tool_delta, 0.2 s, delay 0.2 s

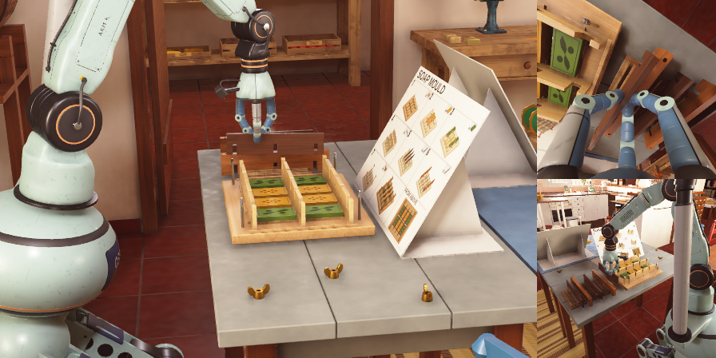R -41 514 1886, 0 100 1, -5 -1 100, 3, tips 0 -12 146, 5 6 143, -5 6 144. Base. Camera 622, -1 31 95, 100 3 0

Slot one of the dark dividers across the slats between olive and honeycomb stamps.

R500499492500500500504t500519489i483488487m518487486 B500500500
